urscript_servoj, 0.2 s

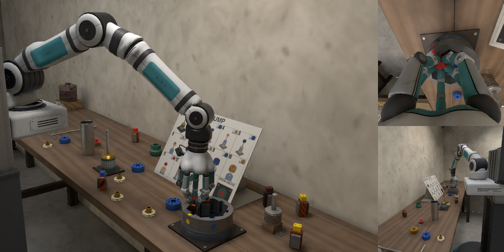R joints 69 56 74 -5 51 1, 274 -614 99, -7 -2 -100, 39 -92 -1, 17, tips 0 -16 146, 17 -6 146, 9 14 146, -10 14 145, -17 -6 146. Torso joints 724. Base. Camera -536 -1321 638, 71 65 -28, 68 -73 2
servoj([1.2096, 0.9753, 1.2848, -0.0860, 0.8903, 0.0177])
rq_move(228)
set_thumb([0.000, -0.016, 0.146])
set_index([0.017, -0.006, 0.146])
set_middle([0.009, 0.014, 0.146])
set_ring([-0.010, 0.014, 0.145])
set_little([-0.017, -0.006, 0.146])
set_torso([0.724])
set_base([0.000, 0.000, 0.0000])

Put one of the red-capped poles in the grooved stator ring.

servoj([1.2097, 0.9742, 1.2856, -0.0859, 0.8901, 0.0177])
rq_move(224)
set_thumb([0.000, -0.018, 0.146])
set_index([0.018, -0.006, 0.146])
set_middle([0.010, 0.014, 0.146])
set_ring([-0.011, 0.014, 0.145])
set_little([-0.018, -0.006, 0.146])
